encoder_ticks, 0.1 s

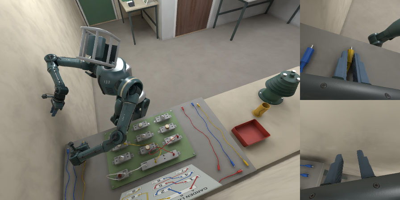R joints 115 48 -115 126 50 -77 -83, 510 -202 203, 74 -14 -66, -19 -98 0, 30. L joints 67 25 -79 56 122 -78 86, 513 64 15, -32 -68 -66, -91 42 0, 12. Torso joints 369. Base. Camera 375 742 1005, -40 -44 -80, -65 75 -9
3354,2591,742,3483,2613,1177,1107,30,2810,2331,1148,2689,3435,1158,3025,12,369,0,0,2048

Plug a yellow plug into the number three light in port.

3355,2591,742,3483,2613,1176,1107,30,2817,2341,1150,2711,3432,1160,3039,0,369,0,0,2048
